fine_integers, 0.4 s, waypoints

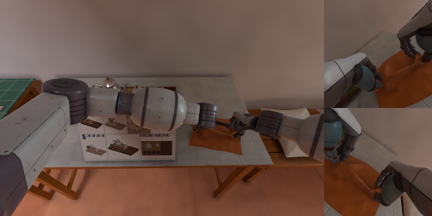R 576 -367 43, -1 -1 -100, 100 -3 -1, 23, tips 21 36 153, 30 80 154, 6 79 154. L 593 -195 61, -1 0 -100, -98 19 1, 0, tips 21 -49 154, 29 -67 156, 6 -63 155. Base. Head 0 49. Camera 135 0 723, 66 0 -75, 0 -100 0
57565,-36691,4312,22568,21825,-154,2277,2082,3647,15310,2961,7987,15409,610,7942,15402,59319,-19489,6106,19940,-24175,-5,0,2109,-4908,15406,2947,-6685,15587,580,-6261,15512,0,0,0,-8,8495

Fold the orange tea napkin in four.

57584,-36684,4307,22564,21834,-166,5136,2182,2188,15314,2975,9357,15419,609,9401,15411,59326,-19475,6067,19939,-24169,-12,0,2306,-6767,14766,2881,-5209,15020,638,-5634,15207,-2,3,-1,-7,8490
